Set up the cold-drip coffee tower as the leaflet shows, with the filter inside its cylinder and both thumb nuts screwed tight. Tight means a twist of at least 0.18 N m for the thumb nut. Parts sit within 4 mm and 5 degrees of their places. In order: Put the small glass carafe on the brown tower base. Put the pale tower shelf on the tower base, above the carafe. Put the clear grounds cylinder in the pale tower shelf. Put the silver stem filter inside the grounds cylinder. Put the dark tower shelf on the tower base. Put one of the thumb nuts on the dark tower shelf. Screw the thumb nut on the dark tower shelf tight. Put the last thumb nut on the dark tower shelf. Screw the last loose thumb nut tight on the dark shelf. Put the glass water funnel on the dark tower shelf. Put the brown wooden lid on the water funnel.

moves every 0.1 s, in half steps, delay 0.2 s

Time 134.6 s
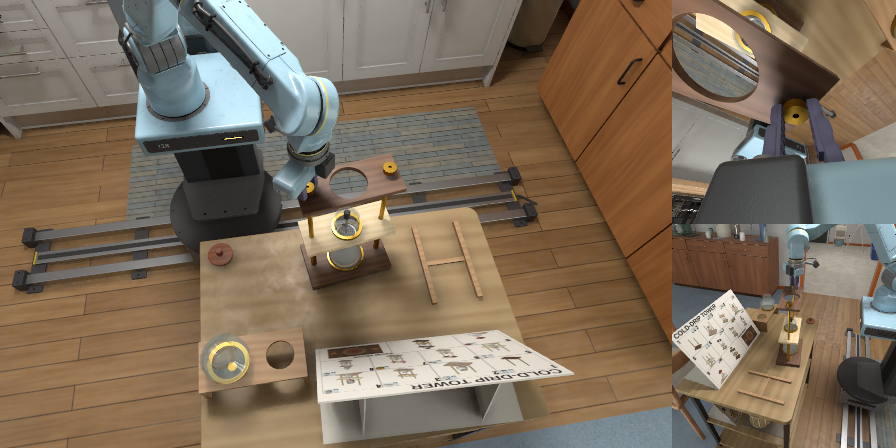C560 R486670367500600500423500436023e429594421

R503502488499610502500
R501502489502610501500
R499502488500610500500
R496502489499610502500e517504506
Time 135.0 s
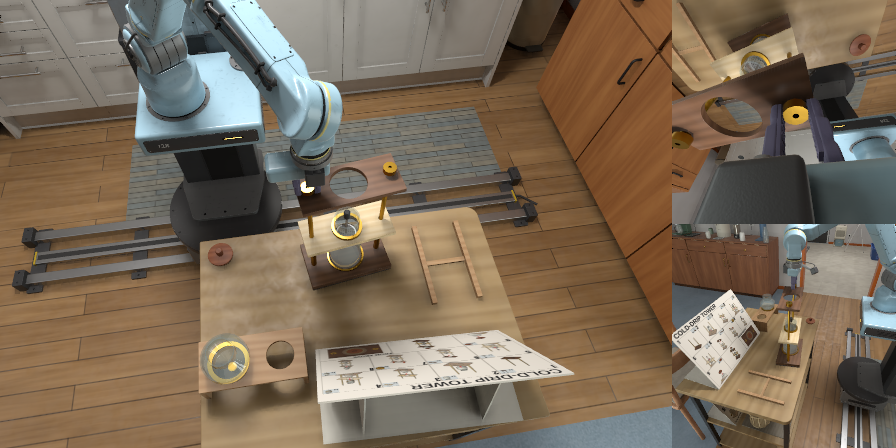C560 R487670365500600500400500504023e435595423

R494502490499610502500
R493502492500610500500
R490502493500612500500
R489502495500612500500
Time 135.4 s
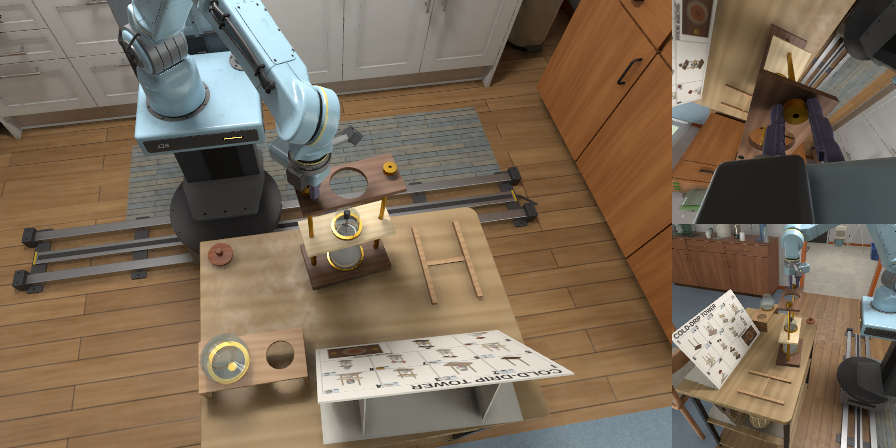C560 R485670363500600500446500584023e438596426

R488502497500610500500
R489502499500610500500
R488502501501610503500
R489502504501610503500
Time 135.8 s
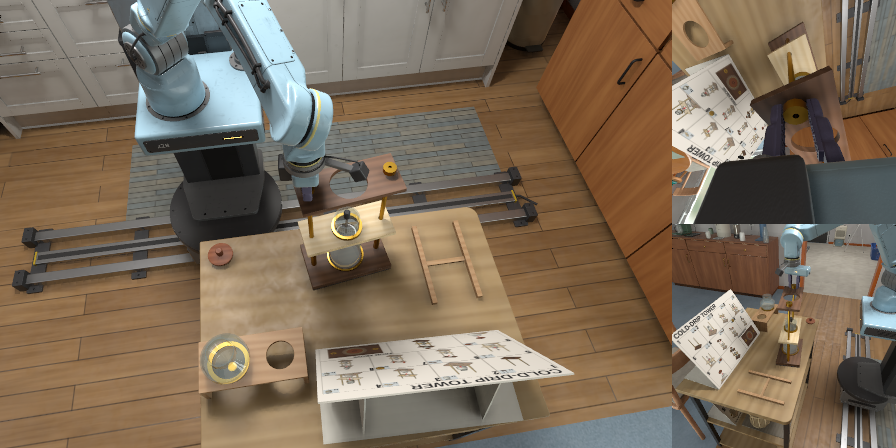C560 R483670363500600500527500596023e442596429

R490502506499612502500
R492502507499610502500
R494502508499602502500
R496502505499566502500
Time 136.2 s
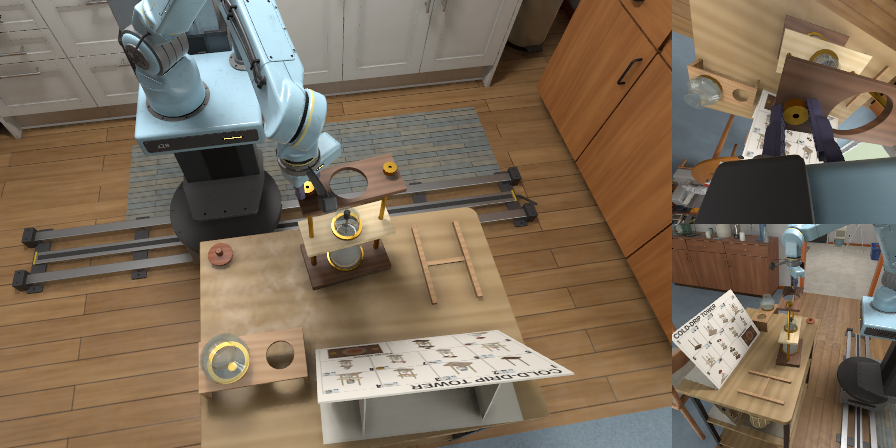C560 R481670364500600501584500554023e447597434

R497502501499524502515
R498502499499502502510
hold
hold
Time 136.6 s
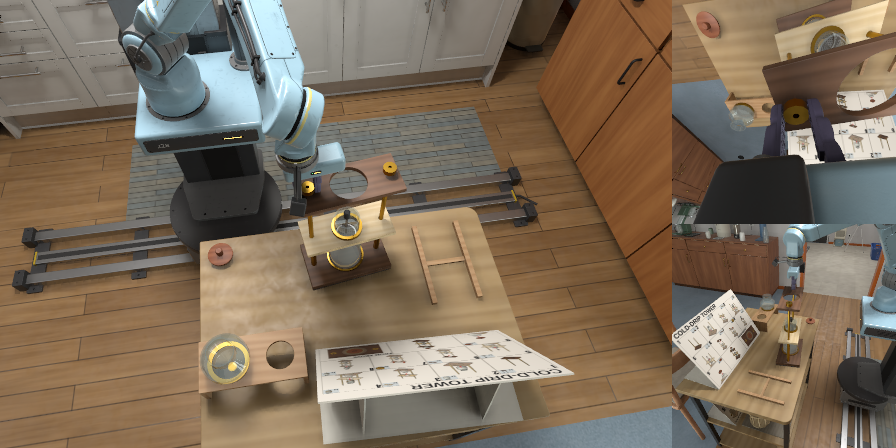C560 R481671365500600500596500527032e449597437

hold
hold
R501500494500452500500
R500498487501406498500
R503498486501392498500
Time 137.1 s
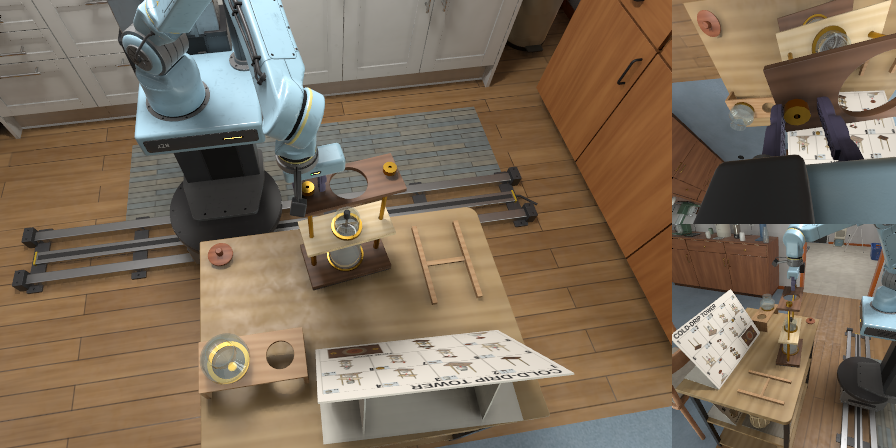C560 R481671365499600500595501532033e449597436

R510500489500390500500
R514500494500390500500
R515500496501390498500
R516498499501388498500
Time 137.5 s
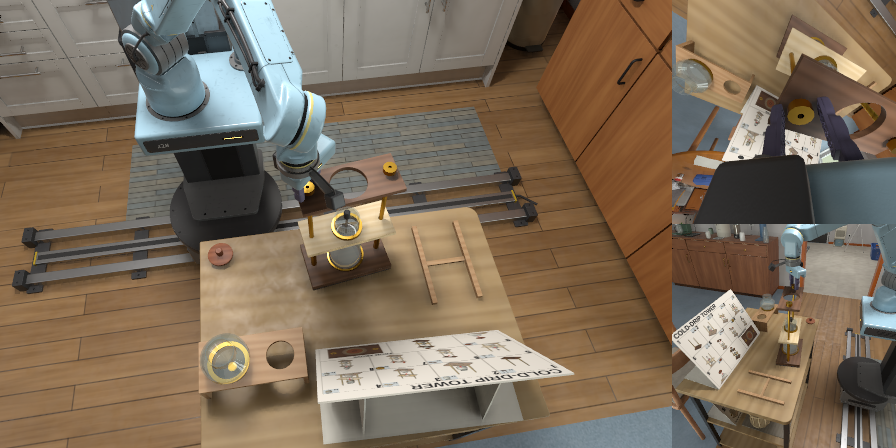C560 R483671362499600500531500595033e444596430

R515500501500390500500
R513502504500390500500
R512500508500388500500
R510498512500390500500
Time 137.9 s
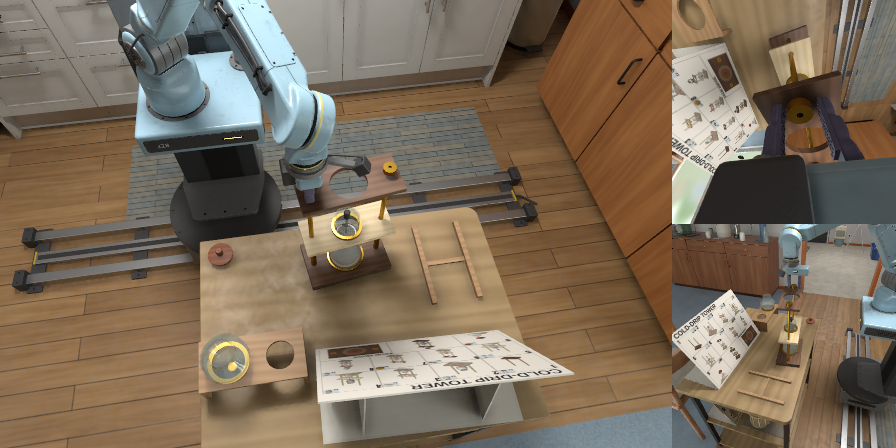C560 R486671362500600500448500586033e440596425

R509500513502390501500
R505502513502390501500
R502500514500390500500
R499498515500390500500
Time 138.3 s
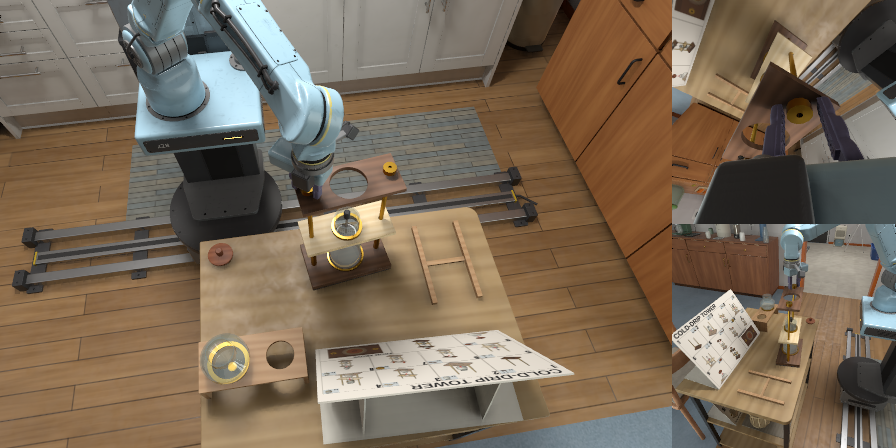C560 R488671365500600500402499519033e436596423

R497500516500390500500
R494500513501388498500
R489500513501390498500
R487500509500390500500
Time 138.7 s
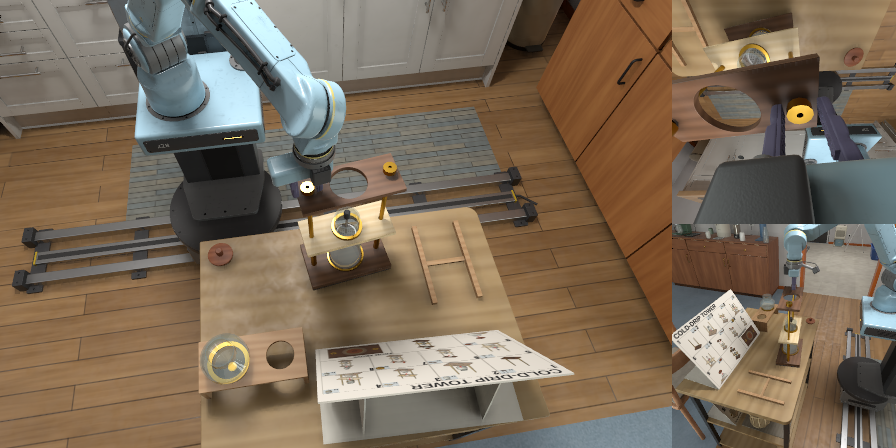C560 R487671368500600500415500448033e431594421

R488500507500392500500
R488500503500394500500
R485500499500396500500
R486500497500396500500
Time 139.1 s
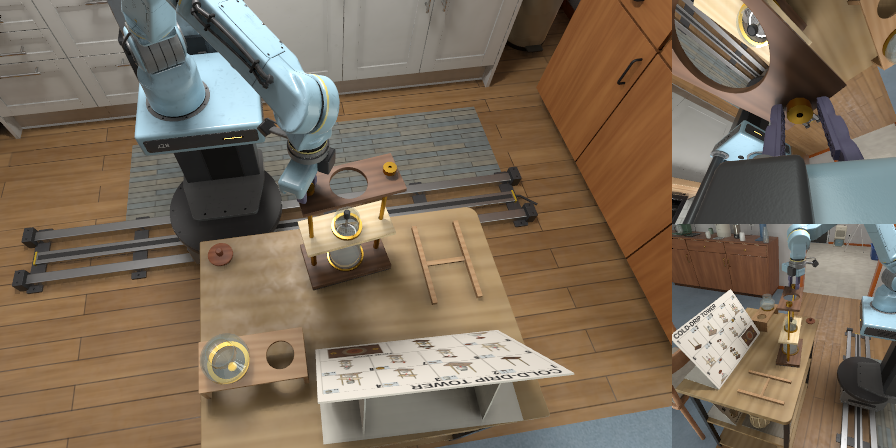C560 R484671369500600500491500400033e425593418

R487500496501394498500
R490500493503396499500
R493500488500398500500
R498500490500424500500
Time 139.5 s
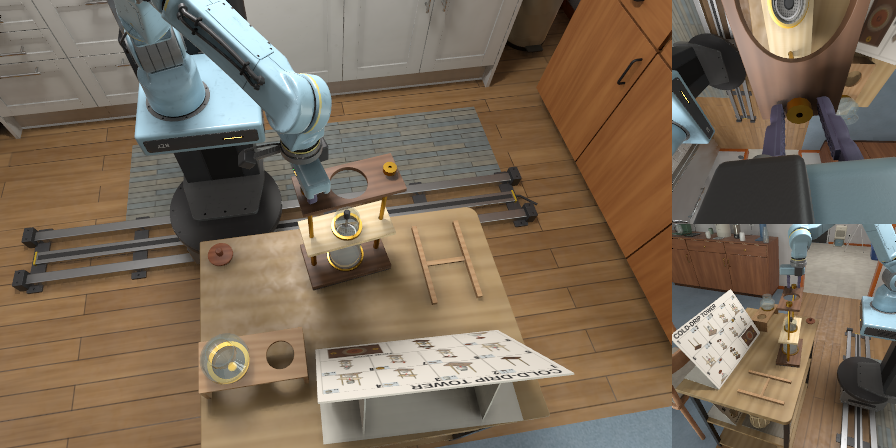C560 R481670369500600500565500424033e419594414

R500500496500462500500
R501500498500490500482
hold
hold
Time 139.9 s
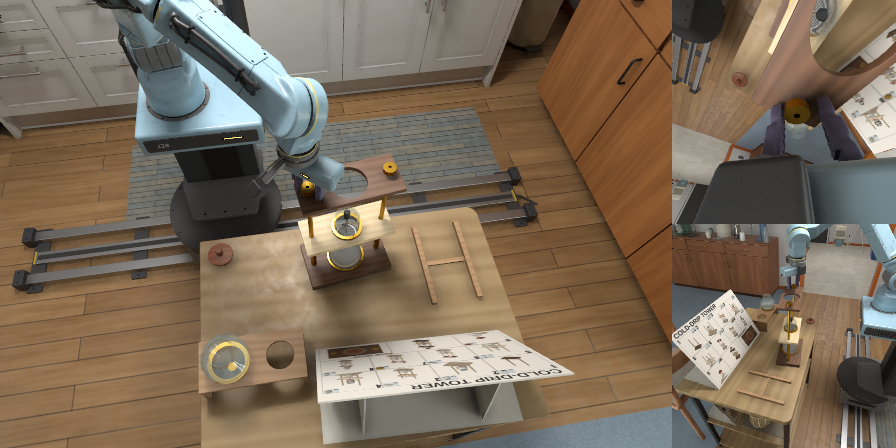C560 R481671367500600500588500452031e418595412

hold
hold
hold
R501502503500524500500
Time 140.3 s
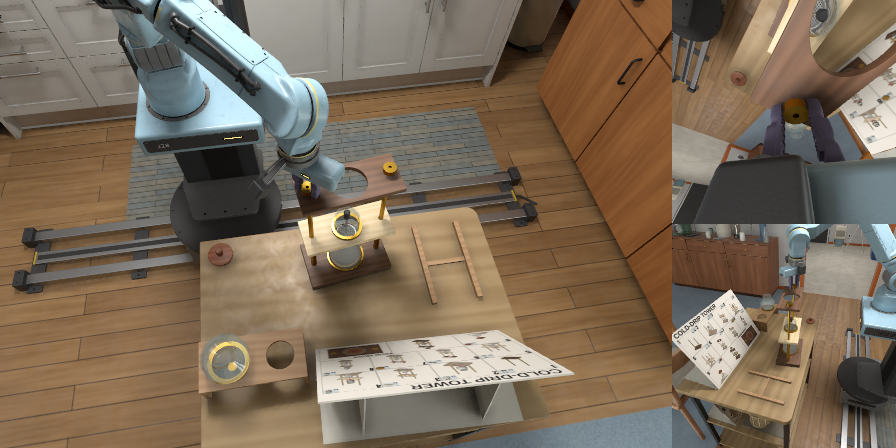C560 R481670367500600500588500452023e418595412

R504502506500564500500
R505502507500592500500
R508502506500604500500
R509502504500606500500
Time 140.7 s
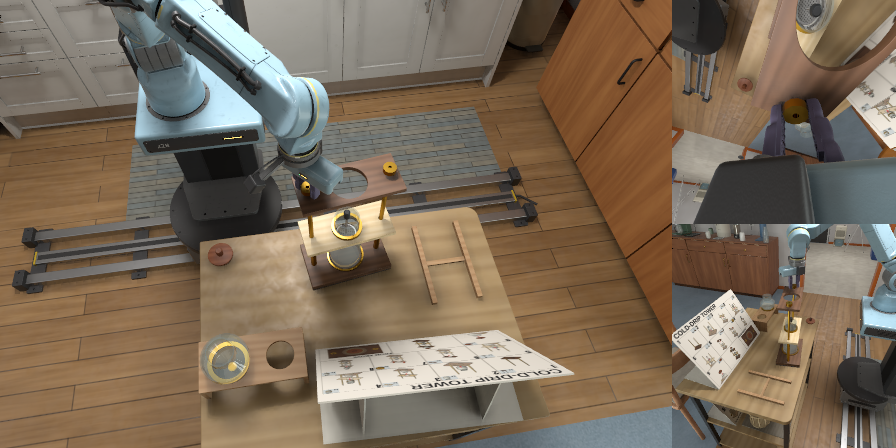C560 R482670368500600500568500427023e420594415

R510502503499606502500
R511502501499608502500
R510502498499606502500
R509502495499606502500
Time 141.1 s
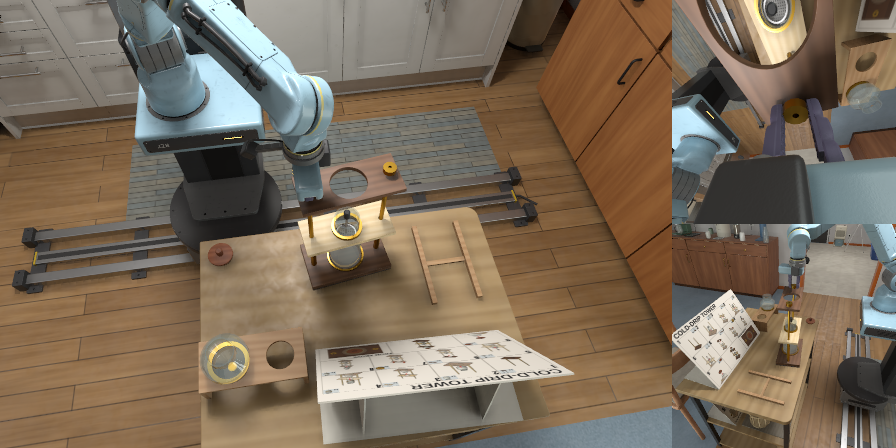C560 R484670369500600500494500400023e425593418

R510502494499606502500
R508502493499612502490
R505502489499612502500e520506505
R503502488499612502500
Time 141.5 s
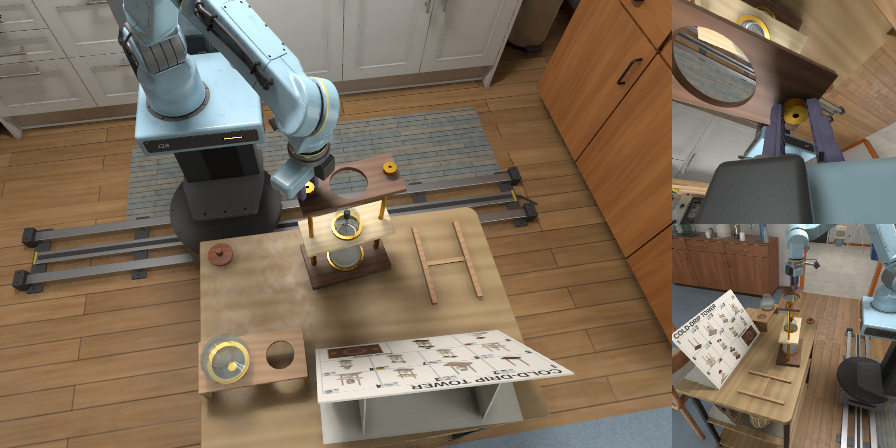C560 R486671368500600500424500435023e431594421

R501502489500610500500
R499502488499610502500
R496502489499610502500
R495502488499612502500
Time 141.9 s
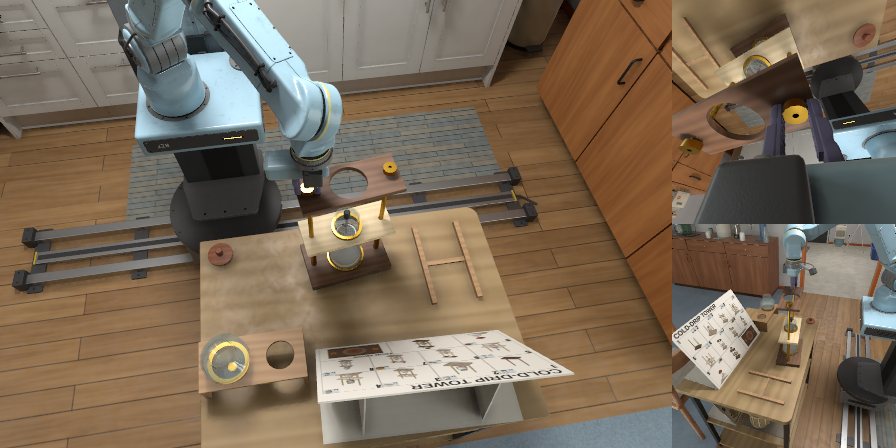C560 R487671365500600500401500514023e435595423

R491502491500612500500
R490502493500612500500
R489502495500610500500
R488502497499612502500
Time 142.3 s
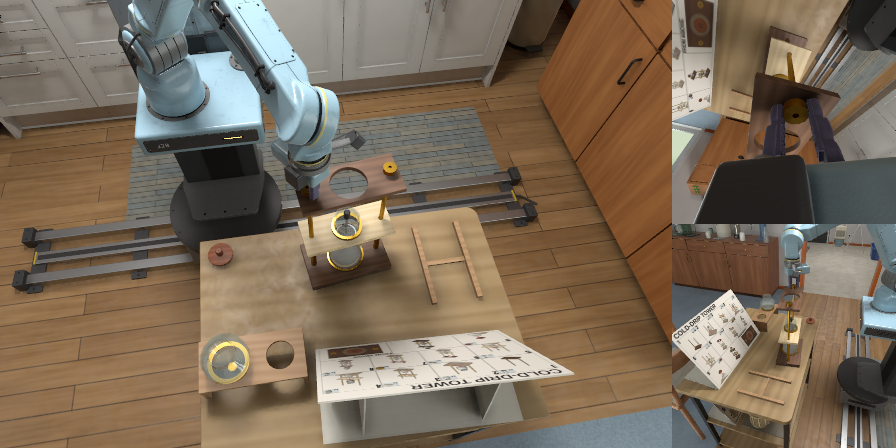C560 R485671363500600500445500583023e439596426

R487502498499612502500
R488502501500610500500
R489502504500610500500
R490502506499610502500
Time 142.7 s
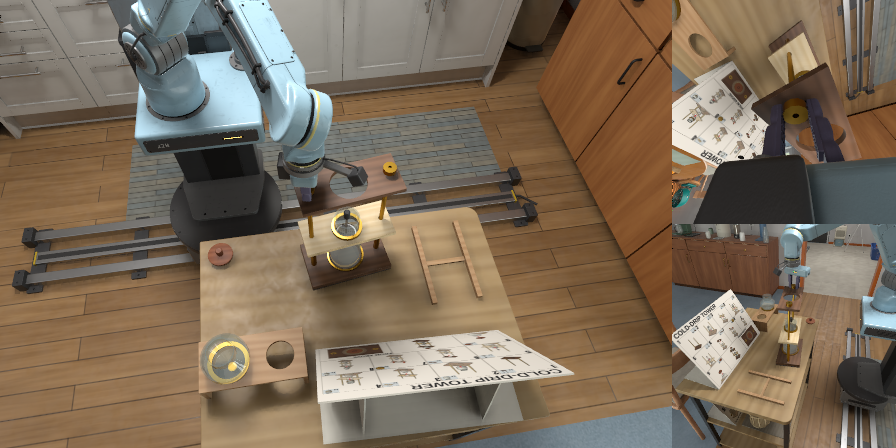C560 R483671363500600500537500593023e443596430

R492502507499610502500
R494502508499604502500
R496502505500562500500
R497502501500522500515
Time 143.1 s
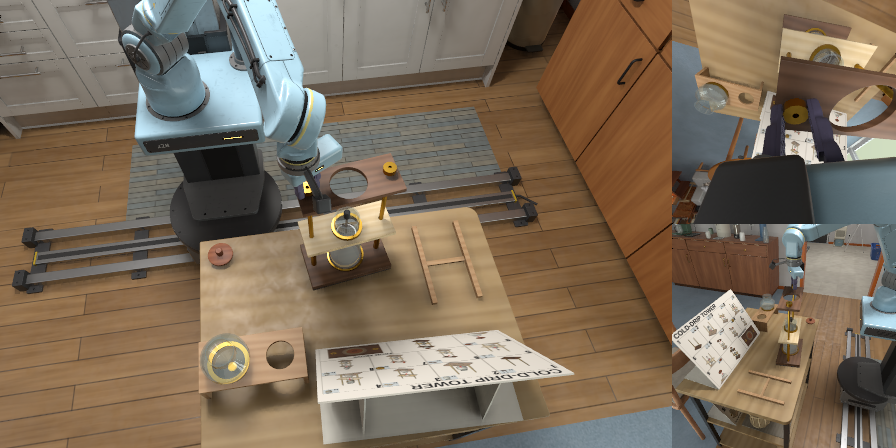C560 R481671365500600500593500536023e449597436

R498502499500504500510
hold
hold
hold
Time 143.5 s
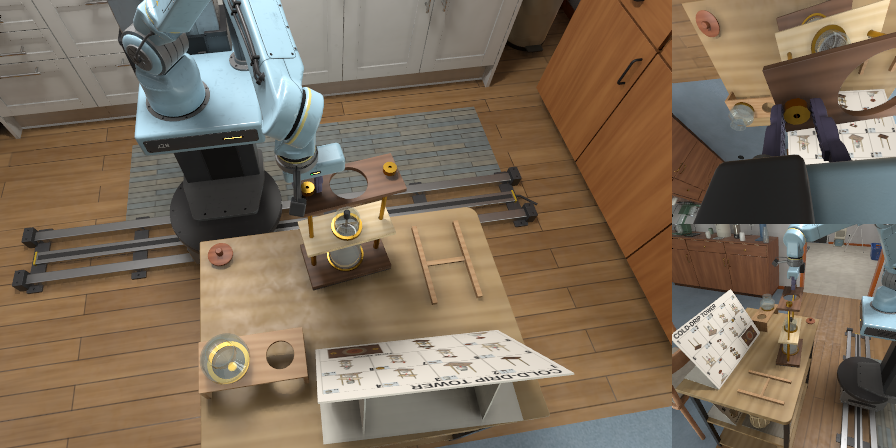C560 R481671365500600500596500527037e449597437

hold
hold
hold
hold
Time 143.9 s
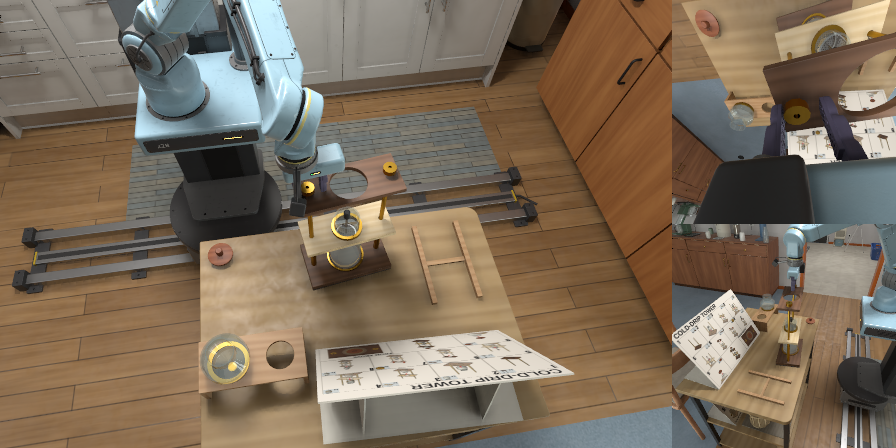C560 R481671365500600500596500527033e449597437

hold
R501500494500452500500
R499500488500404500500
R503500486500388500500
R512500490502388501500
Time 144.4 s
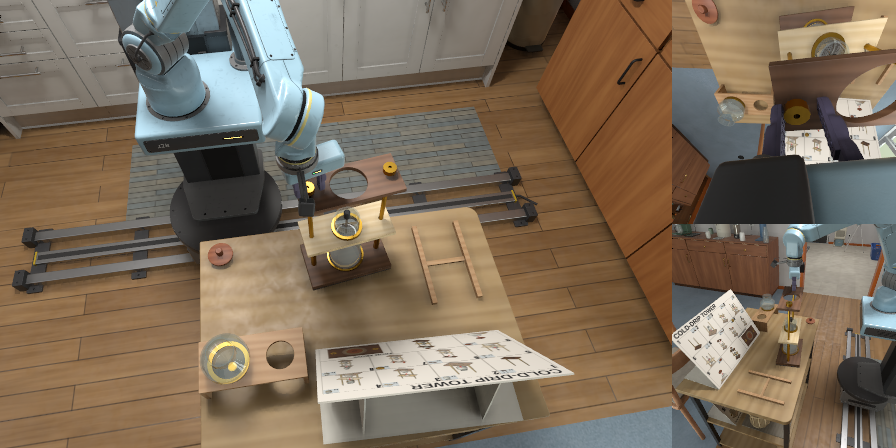C560 R481671363500600500581500559033e447596434

R516500494502386501500
R513500495500388500500
R514498498501388498500
R514500503501388498500
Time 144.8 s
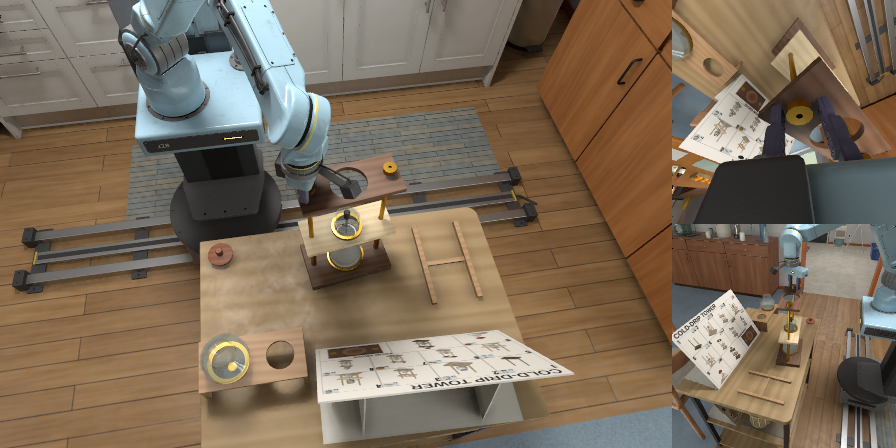C560 R484671362500600500497500600033e442596428

R513502506500388500500
R512500508500388500500
R511500510500390500500
R509500513500390500500
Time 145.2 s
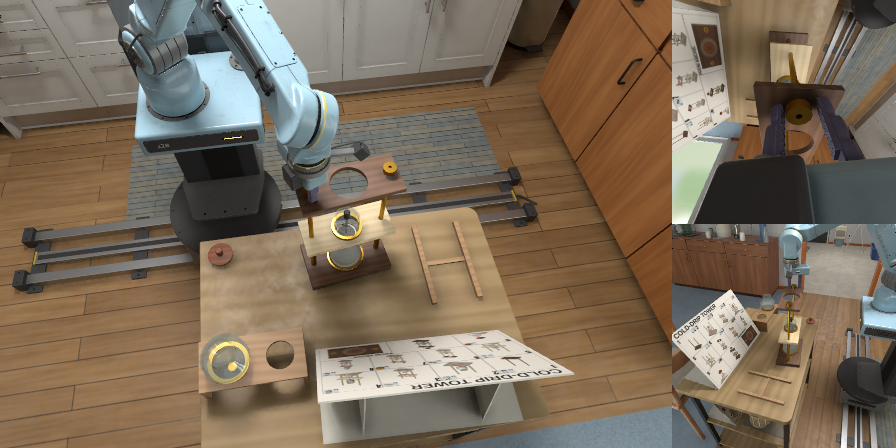C560 R487671363500600500423500564033e438596424

R506500516500388500500
R502500514502388501500
R497500514502386501500
R496500513500390500500
